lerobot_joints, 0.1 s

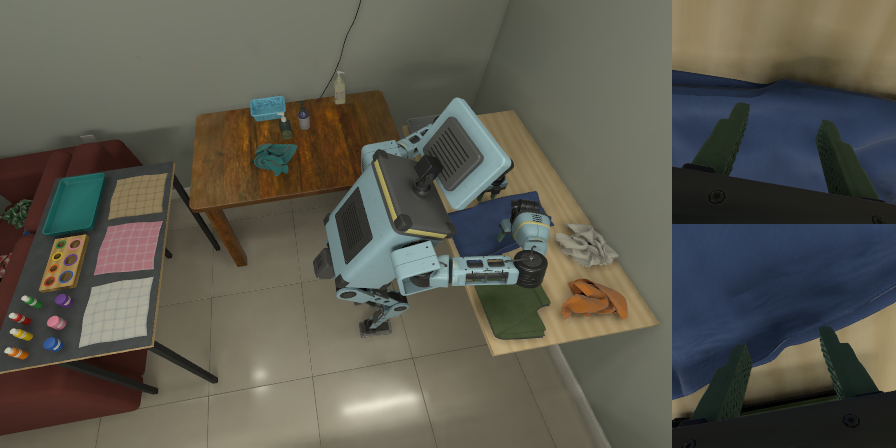R joints 132 20 -108 89 -79 76 -24, 543 -81 878, 1 0 -100, 100 -1 1, 56. L joints 122 31 -93 93 91 -88 -28, 544 142 877, 0 1 -100, 100 0 0, 56. Torso joints 363. Base. Camera -279 -735 2207, 7 55 -83, 98 -18 -4
{"right_j1.pos": 132.1, "right_j2.pos": 20.4, "right_j3.pos": -108.1, "right_j4.pos": 88.6, "right_j5.pos": -78.5, "right_j6.pos": 76.4, "right_j7.pos": -24.5, "right_grip.pos": 51, "left_j1.pos": 121.7, "left_j2.pos": 30.8, "left_j3.pos": -93.5, "left_j4.pos": 92.8, "left_j5.pos": 90.8, "left_j6.pos": -87.6, "left_j7.pos": -28.2, "left_grip.pos": 51, "t1.pos": 362.7, "forward.pos": 0.0, "left.pos": 0.0, "turn_left.pos": 0.0}

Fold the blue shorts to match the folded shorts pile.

{"right_j1.pos": 129.8, "right_j2.pos": 20.2, "right_j3.pos": -109.4, "right_j4.pos": 88.3, "right_j5.pos": -80.7, "right_j6.pos": 74.2, "right_j7.pos": -24.1, "right_grip.pos": 51, "left_j1.pos": 120.1, "left_j2.pos": 29.8, "left_j3.pos": -95.6, "left_j4.pos": 91.8, "left_j5.pos": 89.2, "left_j6.pos": -84.5, "left_j7.pos": -28.1, "left_grip.pos": 51, "t1.pos": 361.5, "forward.pos": 0.1, "left.pos": -0.1, "turn_left.pos": 0.0}
